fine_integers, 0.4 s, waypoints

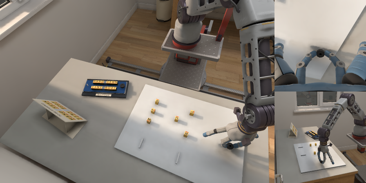R 847 324 45, -1 -1 -100, -34 94 -1, 126, tips 19 -99 131, 18 103 128, -18 19 150, -18 -19 150. Camera 1184 109 758, -50 -29 -82, -39 92 -8
84687,32419,4529,5382,-30841,116,12610,1850,-9867,13116,1842,10310,12842,-1842,1914,15010,-1842,-1859,14997

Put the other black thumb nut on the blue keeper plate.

84223,27271,9247,5627,-30808,115,12610,1844,-9890,13020,1842,10337,12817,-1842,848,14723,-1842,-802,14708
